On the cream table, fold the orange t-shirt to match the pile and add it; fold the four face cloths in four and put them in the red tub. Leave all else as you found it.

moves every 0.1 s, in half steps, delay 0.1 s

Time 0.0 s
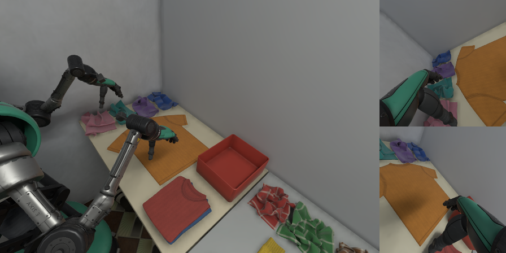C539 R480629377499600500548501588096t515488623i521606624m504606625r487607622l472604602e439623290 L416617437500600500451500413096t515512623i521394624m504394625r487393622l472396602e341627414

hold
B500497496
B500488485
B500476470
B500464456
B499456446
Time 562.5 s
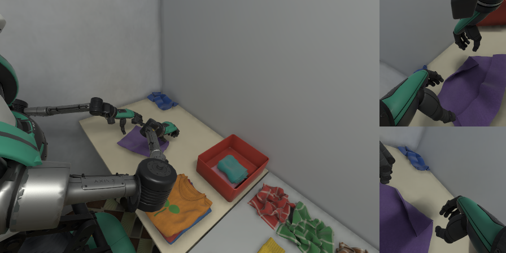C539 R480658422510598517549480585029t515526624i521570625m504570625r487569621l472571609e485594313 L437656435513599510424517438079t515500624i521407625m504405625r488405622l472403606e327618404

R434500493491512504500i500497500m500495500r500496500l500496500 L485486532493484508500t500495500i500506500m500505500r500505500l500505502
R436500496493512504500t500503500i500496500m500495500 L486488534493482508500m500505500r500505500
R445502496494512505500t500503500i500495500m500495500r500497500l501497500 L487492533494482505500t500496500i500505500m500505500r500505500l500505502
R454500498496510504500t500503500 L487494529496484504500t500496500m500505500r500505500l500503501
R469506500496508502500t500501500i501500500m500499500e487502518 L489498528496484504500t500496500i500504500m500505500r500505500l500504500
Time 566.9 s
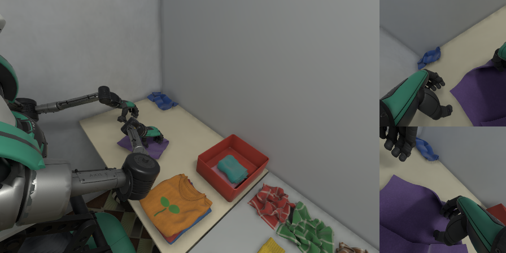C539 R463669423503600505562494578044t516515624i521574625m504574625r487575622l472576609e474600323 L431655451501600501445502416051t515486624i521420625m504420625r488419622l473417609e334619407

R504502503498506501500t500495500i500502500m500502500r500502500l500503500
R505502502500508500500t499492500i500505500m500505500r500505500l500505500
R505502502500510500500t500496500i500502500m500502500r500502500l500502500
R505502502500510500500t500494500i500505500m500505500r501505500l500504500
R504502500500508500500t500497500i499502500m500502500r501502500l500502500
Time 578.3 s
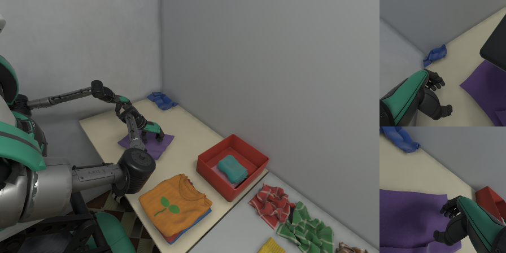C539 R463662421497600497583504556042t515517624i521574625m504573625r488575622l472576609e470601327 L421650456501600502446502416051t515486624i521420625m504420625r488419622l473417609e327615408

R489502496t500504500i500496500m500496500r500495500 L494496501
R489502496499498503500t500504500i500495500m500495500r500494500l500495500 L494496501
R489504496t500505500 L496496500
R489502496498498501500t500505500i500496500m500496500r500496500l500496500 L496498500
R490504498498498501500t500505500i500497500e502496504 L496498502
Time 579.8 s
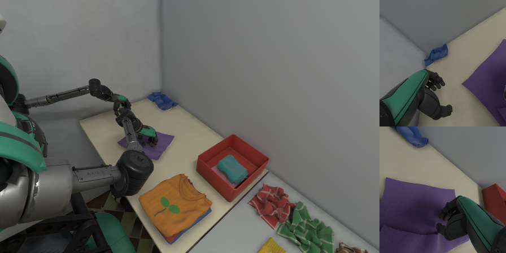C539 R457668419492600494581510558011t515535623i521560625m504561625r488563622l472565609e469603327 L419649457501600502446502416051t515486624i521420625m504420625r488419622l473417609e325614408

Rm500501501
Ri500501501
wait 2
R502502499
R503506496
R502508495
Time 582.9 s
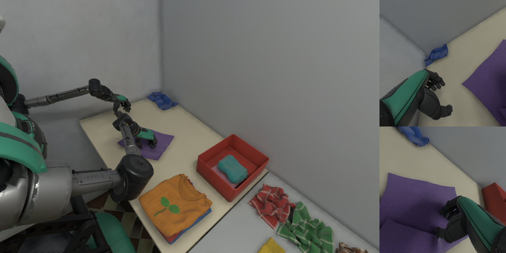C539 R455669416495600496581506559035t515523624i521573625m504573625r488572622l473574609e469605325 L419649456501600502446502416051t515486624i521420625m504420625r488419622l473417609e325614408

R496502496t500497500i500507500l500503500
R496504496500500500500t500495500i500508500m500508501r500505500l500505500
R496504496499502498500t500496500r500504500l500504500
R496502496t500495500i500506500m500506501r500505500l500505500
R496504497500502500500t500496500i500505500m500505500l500504500
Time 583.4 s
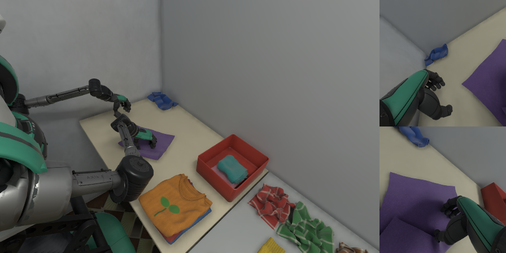C539 R454669415496600497581505558050t515517624i521582625m504582625r488578622l472580609e469605324 L419649456501600502446502416051t515486624i521420625m504420625r488419622l473417609e325614408

R496504497500502500500t500495500i499505500m500506500r500504500l500504500
R495502498500504500500t501495500i499505500m500506500r500504500l500504500
R494502496m500506500r500504500
Rt500496500i500504499m500505500r500504500l500504500
R496504497500502500500t500496500i500503499m500504500r500504500l501501500
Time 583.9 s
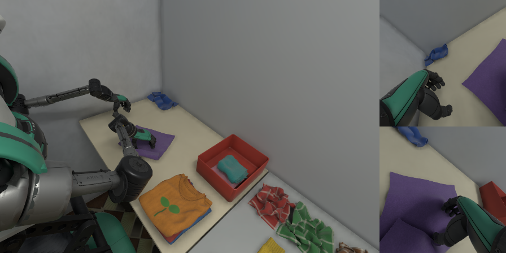C539 R453669415497600498582504557063t515510624i521589625m504589625r488584622l472586609e468606324 L419649456501600502446502416051t515486624i521420625m504420625r488419622l473417609e325614408

R496502497500504500500t500495500i500504500m500505501r500504500l501501500
R494502496r500503500l501501500
Rt500496500i500503500m500504501r500504500l500502500
R496502497500502500500t500497500i500503500l500503499
R494502496500504500500t500495500i500504500m500505500r500505500l499505498
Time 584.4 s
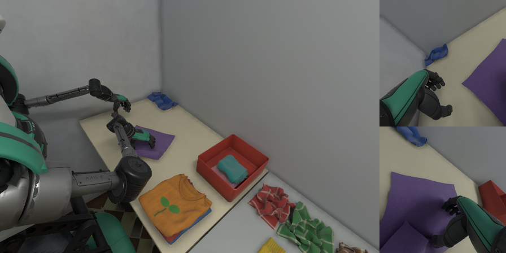C539 R452669414497600498583503555073t515505625i521593625m504593625r487590622l473590609e468606324 L419649456501600502446502416051t515486624i521420625m504420625r488419622l473417609e325614408

R494504496
R495502498498502501500t500496500i500503500m499504500r500504499l499507498
R496502497498502501500t500497500i500502500m499503500
R496502497t500496500i500504500m500504500r500504500l500506497
R496504497500504500500t500496500
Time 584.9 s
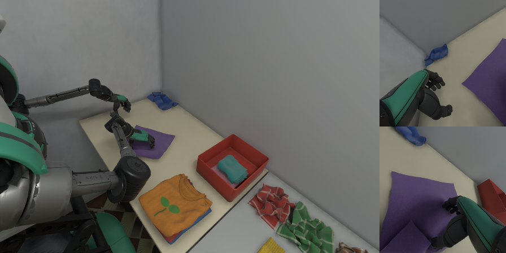C539 R450669414498600498585503553084t515499625i521598625m504599625r487595621l472595607e467607325 L419649456501600502446502416051t515486624i521420625m504420625r488419622l473417609e325614408

R494502496t500495500i501504500m500504500r500504500l500503499
R494502496l500501500
R495502498498502501500t500495499i500504499m500504500r500504500l500502499
R495502498m500503500l500503499
R495502498501504502500t500496499i500504499m500504501r500504500l500504498
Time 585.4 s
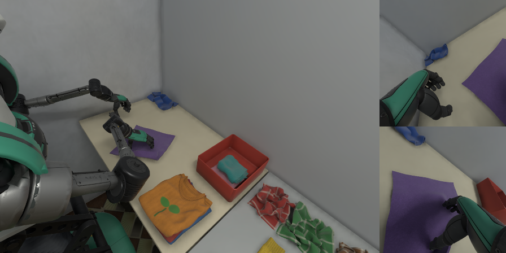C539 R449669413498600498586503551096t515493624i521603625m504604625r487601622l473598605e466607325 L419649456501600502446502416051t515486624i521420625m504420625r488419622l473417609e325614408

R495502498i500503499m500504501r500503500
R495502498500504500500m500502501
R495504498t501498499m500503500r500503500l500502499
R496504497i500502500
Rm500501500
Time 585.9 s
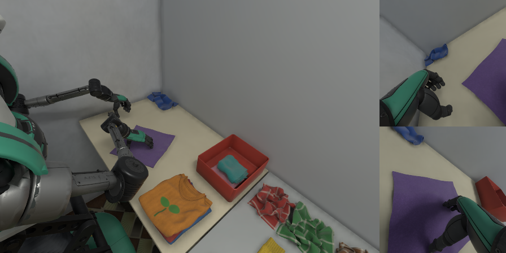C539 R448669413499600499587502549096t515489623i521604625m504609625r487606622l472603603e465608325 L419649456501600502446502416051t515486624i521420625m504420625r488419622l473417609e325614408

R499502498t500499500i500502499m500499500
hold
Rm500497500
Rm500497501
Rm500496501
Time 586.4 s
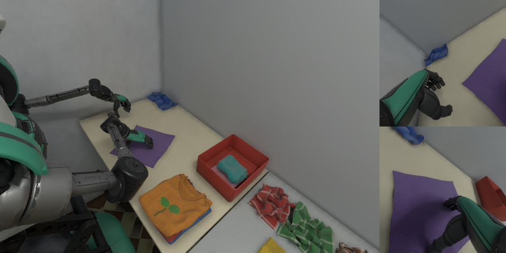C539 R447669413499600499587502549096t515488623i521606624m504608625r487607622l472604602e465608325 L419649456501600502446502416051t515486624i521420625m504420625r488419622l473417609e325614408

Rm500496501
Rm500495501
Rm500495501
hold
Rm500495501
hold
hold
hold
hold
Rm500497501
hold
hold
hold
R500502500
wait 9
Rm501498501
hold
hold
hold
hold
hold
hold
R502492499t500502500i500498501m500495500r500498500l500499500 L501500497
R503482501501496502500t500505501i500495502m500496500r500497500l500498501 L502502495e496496502
R507470501502492499500t500507502i500494502m499500500r500493500l500496502 L502502490499498498500
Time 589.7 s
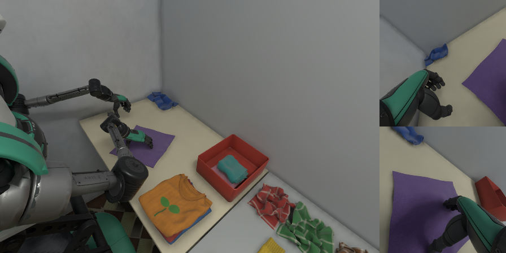C539 R448668413498600499587502550096t515490623i521605625m504603626r487605622l472603603e466607325 L419650456501600502446502416051t515486624i521420625m504420625r488419622l473417609e325614408

R510466502504488498500t500505501i500495501m500499500r500498500l499500500 L501502488
R513472500502486499500t500504501i499500500m500500499r500495500l500498501 L502504486500496500500
R518482500502484499500t500508501i500499500m500497500l500497502 L505506484
R525486501502480499500t500502500i500496500m500497500r500495500l500500501 L509506482500496500500
R531488500502478499500t500503500i500496500m500495500r500495500l500497502 L510508479
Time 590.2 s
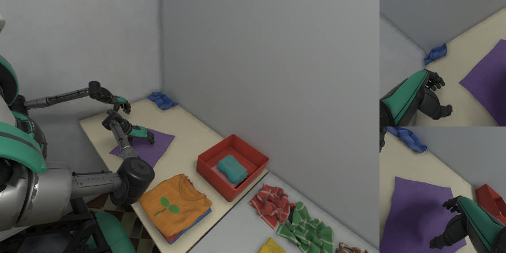C539 R452662413500600501579500561085t515499625i521598626m504601625r487598622l472600605e472605322 L420651453501600502449502414051t515486624i521420625m504420625r488419622l473417609e325615407

R537488502500474500500t500501499i500497499m500495500l500496502 L510508475500498500500
R540490500500472500500t500503500i500497500m500495500r500495500l500496502 L510508475500498500500
R543490501502470499500t500503500i500496500m500495500l500496502 L511510472500496500500
R543492501502470499500t499504500i500495500m500495500r500495500l501496502e536478473 L513512471
R544492503502470499500m500495500l501496502e533476477 L513510473500498500500
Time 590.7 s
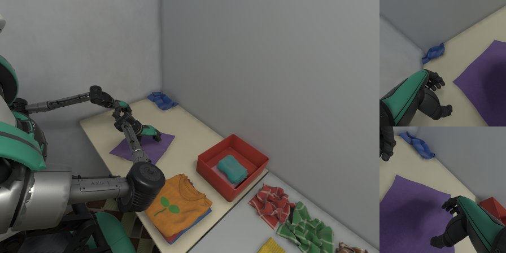C539 R461659413500600501562499578075t515502625i521592626m504593625r487591622l472594608e480600315 L423653446501600502451502413051t515486624i521420625m504420625r488419622l473417609e327618404

R541496502502472499500t500503500i500496500m500495500r500496500l500496501e529478477 L513510473500498500500
R537498502500472500500t500503500i500496500m500495500r500497500l500496501 L513510473
R532500502500474500500t500503500i500495500m500495500r500496500l500496500 L513512473500498500500
R530500503500476500500t500503500i500496500m500495500 L513514473500498500500
R529502504502478499500t500503500i500495500m500495500r500496500l499501499 L513516471
